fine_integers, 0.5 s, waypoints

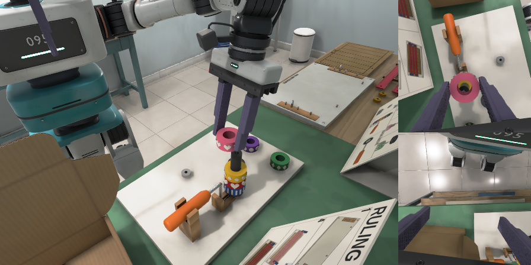R 301 -49 379, 0 0 -100, 0 100 0, 128. L 584 260 217, 2 -21 -98, -100 -9 -1, 54. Base. Camera 889 10 549, -67 39 -63, 54 84 -5
30071,-4876,37946,18,31410,50,12800,58362,26037,21683,22048,-20254,2403,5380,0,0,0

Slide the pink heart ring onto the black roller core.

30094,-4858,37957,13,31410,40,12800,58853,27998,18784,22273,-20057,2402,4346,3,0,0
